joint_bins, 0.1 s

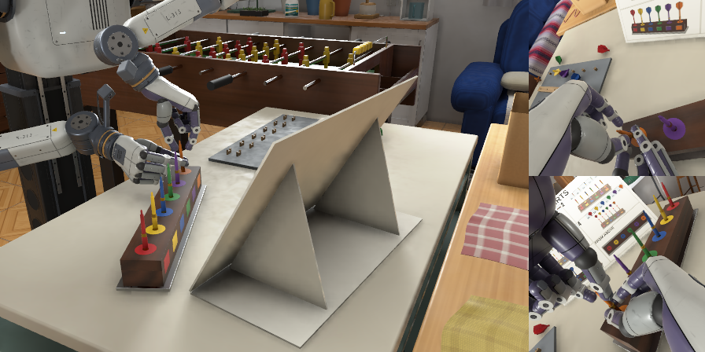R joints -12 21 -47 123 -56 -45 142, 419 -5 73, 62 74 -28, 77 -64 0, 0, tips 15 37 124, 16 53 126, 7 45 65, -10 41 58, -22 41 53. L joints 96 1 -112 109 76 -103 160, 419 -1 110, 0 0 -100, -61 -79 0, 4, tips 15 -33 124, 15 -61 125, 6 -44 74, -10 -40 66, -22 -39 59. Torso joints 657. Base. Camera 1149 -628 448, -58 71 -40, 77 63 0

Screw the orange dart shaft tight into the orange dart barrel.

128 128 128 128 128 128 128 1 128 128 128 128 128 128 128 129 128 128 128 129 128 128 129 128 128 128 128 128 128 128 11 128 128 128 128 128 128 128 128 128 128 128 128 128 128 128 128 128 128 128
